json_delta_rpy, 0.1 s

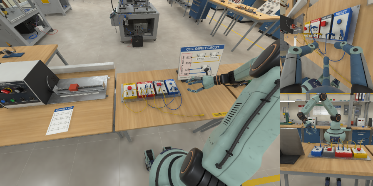R 444 -230 186, 41 65 -64, -33 -54 -77, 50, tips 0 -33 147, 29 16 147, -29 16 147. Base. Camera 45 200 716, 58 -8 -81, -14 -99 0

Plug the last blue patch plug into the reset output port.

{"arm": {"position": {"x": 7.1, "y": 4.2, "z": -1.8}, "rotation": {"roll": -0.1, "pitch": 0.2, "yaw": -4.5}, "grip": 0.37, "middle": {"middle_x": -1.0, "middle_y": 0.5, "middle_z": 0.0}}}
